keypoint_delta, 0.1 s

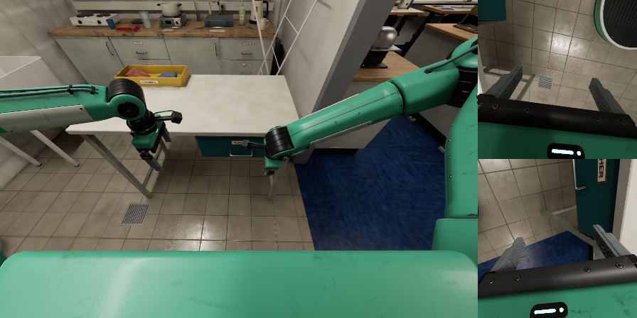R 114 507 399, 0 90 43, 1 -43 90, 110. L -257 412 351, 0 100 8, -1 8 -100, 110. Base. Head 0 52. Camera 1386, 0 79 62, 100 0 0

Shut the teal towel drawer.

R529474491501497478501516486 L500500500500501500500501500 E500500
